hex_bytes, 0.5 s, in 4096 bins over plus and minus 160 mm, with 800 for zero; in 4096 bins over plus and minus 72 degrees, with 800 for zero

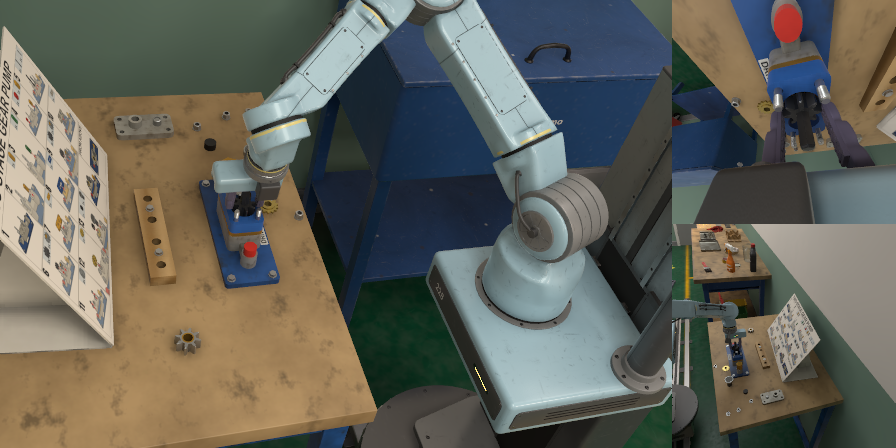R 43 981 1037, -6 98 20, -96 0 -28, 38. Camera 1071, 12 69 71, 98 -17 0

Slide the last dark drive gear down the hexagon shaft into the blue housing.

80B80182A800800800556
